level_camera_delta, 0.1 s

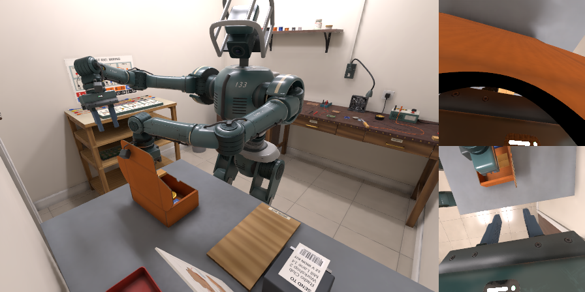R -408 280 743, 20 96 -17, -64 0 -77, 44. L -259 449 666, 0 100 0, -77 -1 64, 36. Base. Camera 551, 0 44 90, 100 0 0

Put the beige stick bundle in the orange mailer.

R500500500 L500522500500500500494 B500500500
